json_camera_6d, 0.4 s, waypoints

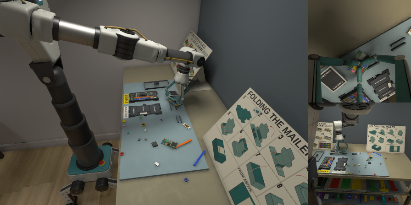R 124 14 1006, -15 86 48, -77 20 -61, 11, tips 0 -11 167, 11 6 168, -11 6 168. Base. Camera 633, -4 -79 -61
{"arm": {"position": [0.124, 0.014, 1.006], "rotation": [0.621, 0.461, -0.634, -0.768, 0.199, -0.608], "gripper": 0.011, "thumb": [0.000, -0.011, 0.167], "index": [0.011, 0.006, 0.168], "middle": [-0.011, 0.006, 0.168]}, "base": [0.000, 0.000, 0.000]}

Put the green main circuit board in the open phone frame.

{"arm": {"position": [0.124, 0.008, 1.001], "rotation": [0.621, 0.461, -0.634, -0.768, 0.198, -0.609], "gripper": 0.000, "thumb": [0.000, -0.008, 0.165], "index": [0.005, 0.003, 0.164], "middle": [-0.005, 0.003, 0.163]}, "base": [0.000, 0.000, 0.000]}
